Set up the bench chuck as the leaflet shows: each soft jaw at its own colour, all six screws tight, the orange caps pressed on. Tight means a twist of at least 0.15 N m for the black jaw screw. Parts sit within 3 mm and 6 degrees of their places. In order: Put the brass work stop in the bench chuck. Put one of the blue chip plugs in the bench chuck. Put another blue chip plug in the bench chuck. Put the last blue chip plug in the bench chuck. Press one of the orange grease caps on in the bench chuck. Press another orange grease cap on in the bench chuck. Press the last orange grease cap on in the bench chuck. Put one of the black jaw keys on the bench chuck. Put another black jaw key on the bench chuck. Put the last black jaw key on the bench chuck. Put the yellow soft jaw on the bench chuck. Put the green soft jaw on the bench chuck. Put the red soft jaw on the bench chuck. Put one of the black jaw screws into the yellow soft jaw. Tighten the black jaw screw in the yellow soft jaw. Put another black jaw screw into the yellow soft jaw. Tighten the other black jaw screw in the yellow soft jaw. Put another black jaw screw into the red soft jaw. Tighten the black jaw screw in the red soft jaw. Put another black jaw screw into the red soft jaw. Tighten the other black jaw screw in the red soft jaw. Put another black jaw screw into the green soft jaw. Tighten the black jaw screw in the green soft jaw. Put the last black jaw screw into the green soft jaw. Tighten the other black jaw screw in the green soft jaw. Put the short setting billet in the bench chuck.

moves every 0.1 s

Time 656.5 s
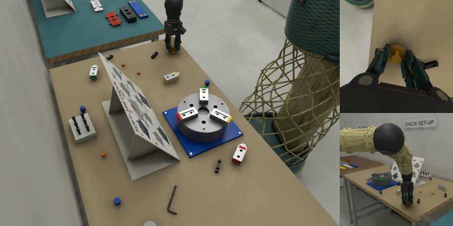C550 R506697540500600500409500458038e550577633

hold
hold
R501500499500500500462
hold
hold
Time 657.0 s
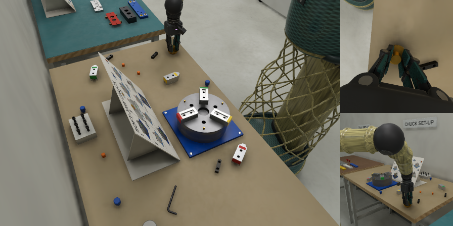C550 R506697540500600500409501458021e550577633

hold
hold
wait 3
R500492499
R500484496
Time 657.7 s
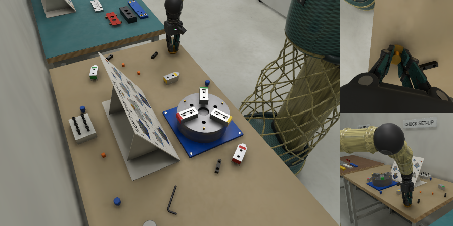C550 R506696540500600500409501458021e550577633

R503474484
R507468470
R511469456e485488478
R513473445
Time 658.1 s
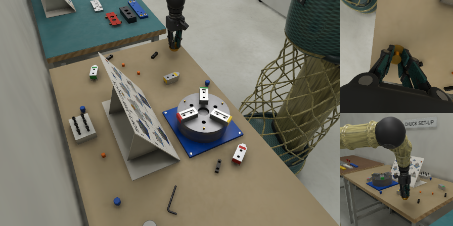C550 R508684528500600500409500458021e547571627

R514479440
R514482439
R515484439e477495452
R515485439e479496451
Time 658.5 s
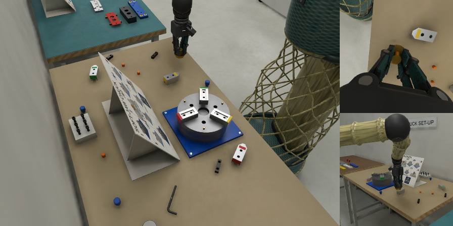C550 R514677501500600501409501458021e536567608

R514485438e481495450
R514485439e483496448
R514485439e485498446
R515485439
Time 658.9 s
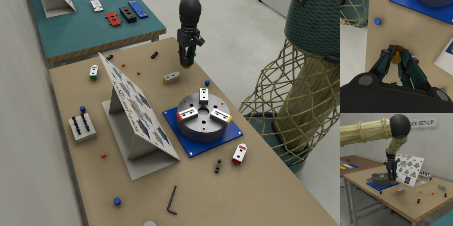C550 R520670474500600501409501458021e528565584

R514486439
R514486439
R515486438
R515487438
